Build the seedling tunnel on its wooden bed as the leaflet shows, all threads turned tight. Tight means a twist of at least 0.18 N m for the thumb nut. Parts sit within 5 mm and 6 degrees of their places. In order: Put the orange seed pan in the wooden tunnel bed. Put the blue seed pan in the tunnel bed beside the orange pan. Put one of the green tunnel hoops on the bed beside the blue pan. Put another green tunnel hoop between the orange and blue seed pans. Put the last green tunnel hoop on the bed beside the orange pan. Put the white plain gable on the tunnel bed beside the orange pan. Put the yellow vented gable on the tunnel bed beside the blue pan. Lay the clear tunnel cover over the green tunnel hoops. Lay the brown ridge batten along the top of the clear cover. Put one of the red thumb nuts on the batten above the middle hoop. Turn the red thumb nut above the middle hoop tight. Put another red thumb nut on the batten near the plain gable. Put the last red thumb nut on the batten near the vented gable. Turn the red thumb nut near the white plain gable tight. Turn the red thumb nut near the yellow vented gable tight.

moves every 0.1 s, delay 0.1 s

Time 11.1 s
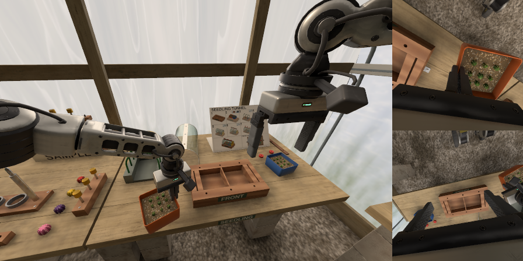C530 R546547313500600500401500483110e603487272 L481610327496600498413495451003e425525294 E490529

B500500435
R501500499 L501498499 B500500429
B501500425
B501500423
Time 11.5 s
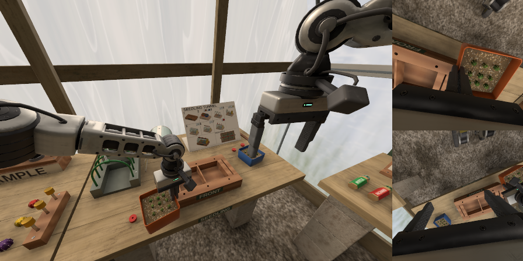C530 R546547312500600500401500483110e603488273 L481610327496600498413495451003e425525294 E490529

B501500422
B501500421
B501500423
B500500426
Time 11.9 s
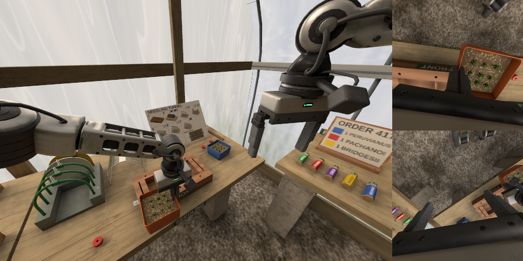C530 R546547312500600500401500483110e604488270 L481610327495600498413495451003e427525296 E490529

R500500500 B500500431
B501500437
B501500444
B501500452
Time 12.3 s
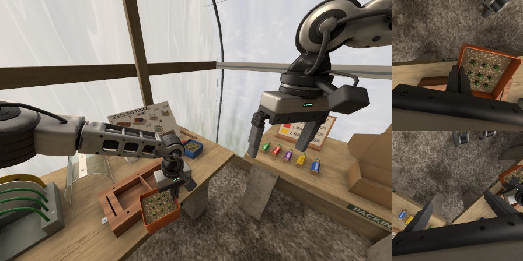C530 R546547313500600500401500483110e603488272 L481610327495600498413495451003e425525294 E490529

L499499500 B500500461
R499500500 B500500471
B500500481
hold
